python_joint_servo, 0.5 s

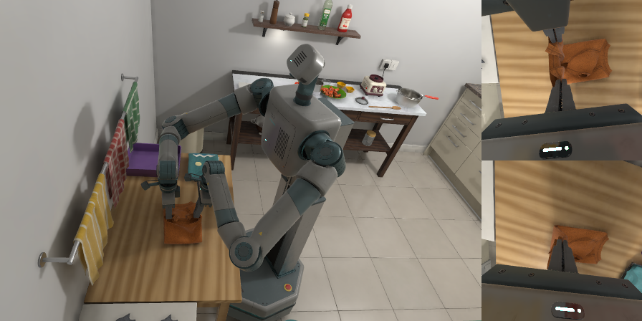R joints 63 16 -72 96 64 -101 -92, 578 -17 167, 0 1 -100, -26 -97 -1, 2. L joints 57 20 -77 124 51 -105 79, 467 16 169, 20 -5 -98, -26 -97 0, 3. Torso joints 845. Base. Camera 811 823 1238, -41 -64 -65, -89 43 13
right.servo_j([1.093, 0.281, -1.257, 1.673, 1.125, -1.762, -1.604])
right.gripper.move(0.002)
left.servo_j([0.995, 0.352, -1.352, 2.171, 0.898, -1.826, 1.372])
left.gripper.move(0.003)
torso.move(0.845)
base.move(0.000, 0.000, 0.000)

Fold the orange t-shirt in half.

right.servo_j([1.078, 0.334, -1.253, 1.719, 1.126, -1.756, -1.612])
right.gripper.move(0.000)
left.servo_j([1.047, 0.305, -1.434, 2.144, 0.912, -1.784, 1.444])
left.gripper.move(0.001)
